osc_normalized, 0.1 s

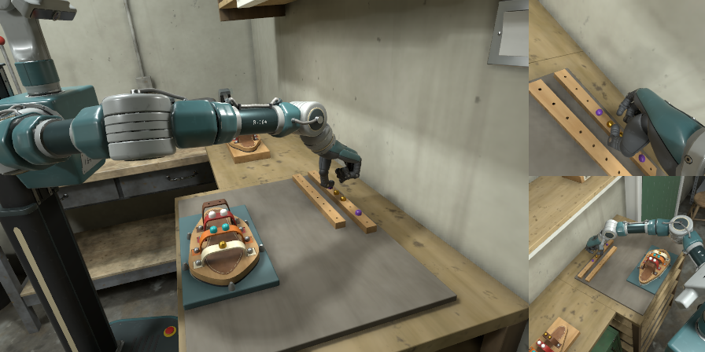R 728 -74 50, 1 0 -100, 87 49 1, 8, tips 17 30 107, 18 64 108, 6 43 74, -10 40 66, -22 39 59. Base. Camera 560 -780 415, -1 91 -41, 100 -2 -8

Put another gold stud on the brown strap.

[-0.004, 0.001, -0.028, 0.000, 0.000, 0.000, 0.82, 0.000, 0.000, 0.000, 0.000, 0.000, 0.000, 0.000, 0.000, 0.000, 0.000, 0.000, 0.000, 0.000, 0.000, 0.000, 0.000, 0.000, 0.000]
